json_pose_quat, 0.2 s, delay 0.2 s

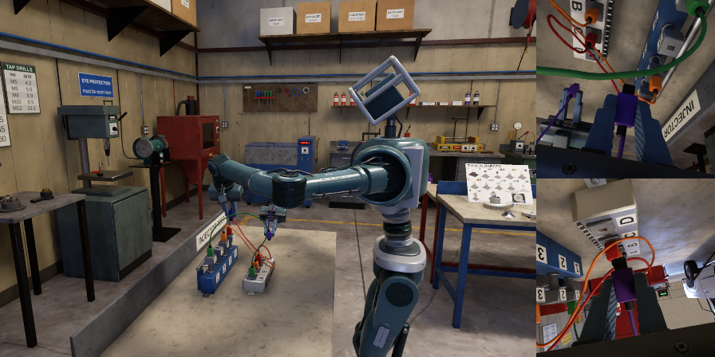R 466 33 137, -12 82 -55, -99 -15 -1, 19. L 544 224 268, 5 -45 -89, 99 13 -1, 19. Base. Camera 20 1297 628, 33 -92 -20, -94 -34 0
{"right": {"position": [0.466, 0.033, 0.137], "rotation": [0.310, -0.669, 0.573, 0.357], "gripper": 0.019}, "left": {"position": [0.544, 0.224, 0.268], "rotation": [0.171, 0.641, 0.731, -0.158], "gripper": 0.019}, "base": [0.000, 0.000, 0.000]}

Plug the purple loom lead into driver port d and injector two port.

{"right": {"position": [0.488, 0.079, 0.115], "rotation": [0.367, -0.630, 0.542, 0.418], "gripper": 0.000}, "left": {"position": [0.609, 0.221, 0.209], "rotation": [0.281, 0.605, 0.703, -0.246], "gripper": 0.000}}
